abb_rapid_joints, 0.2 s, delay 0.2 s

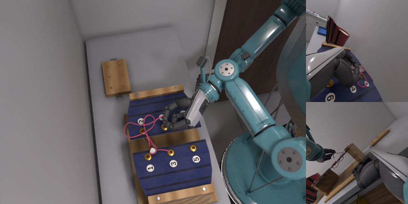R joints -23 27 -18 99 7 28 96, 351 -157 813, 45 89 0, 89 -45 1, 0, tips 21 44 80, 18 47 124, 6 44 74. L joints 48 -11 -80 76 144 106 -12, 533 -58 929, 91 -21 -34, -23 -97 0, 0, tips 15 -40 106, 20 -48 107, 7 -45 63. Torso joints 303. Base. Camera 636 326 1674, -11 -51 -85, -97 25 -3
T_ROB_R: MoveAbsJ [-22.8,26.7,-18.1,99.3,7.2,28.1,95.6], vmax, fine, tool0;
T_ROB_R: g_MoveTo 0.0;
T_ROB_R: Set_thumb [21.3,44.1,80.2];
T_ROB_R: Set_index [17.5,46.8,124.2];
T_ROB_R: Set_middle [6.2,43.6,74.2];
T_ROB_L: MoveAbsJ [48.5,-11.1,-79.8,75.6,144.1,106.3,-11.6], vmax, fine, tool0;
T_ROB_L: g_MoveTo 0.0;
T_ROB_L: Set_thumb [14.8,-40.0,105.6];
T_ROB_L: Set_index [19.8,-48.3,107.0];
T_ROB_L: Set_middle [6.7,-44.7,62.8];
Set_torso [303.2];
Set_base [0.0,0.0,0.0];

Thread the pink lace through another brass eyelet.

T_ROB_R: Set_thumb [20.9,44.4,80.3];
T_ROB_R: Set_index [17.6,47.7,124.6];
T_ROB_R: Set_middle [6.6,43.5,74.5];
T_ROB_L: MoveAbsJ [45.7,-12.5,-77.9,73.1,140.3,102.8,0.1], vmax, fine, tool0;
T_ROB_L: g_MoveTo 0.4;
T_ROB_L: Set_thumb [19.7,-55.4,96.6];
T_ROB_L: Set_index [22.4,-34.8,96.0];
